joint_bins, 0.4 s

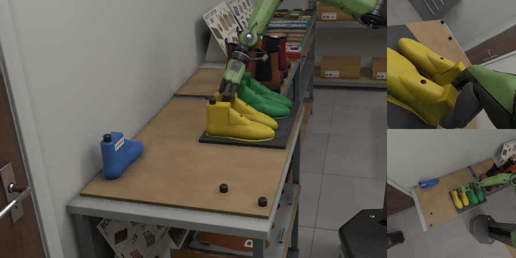R joints -46 129 89 4 93, 574 -457 120, 18 -31 -93, 87 49 0, 54, tips 15 12 125, 23 81 126, 7 81 126, -10 41 65. Torso joints 678. Base. Camera 1765 684 746, -61 -68 -41, -73 68 -7

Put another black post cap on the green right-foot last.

127 128 128 127 128 143 128 128 128 128 128 128 128 128 128 128 128 128 153 128 128 128
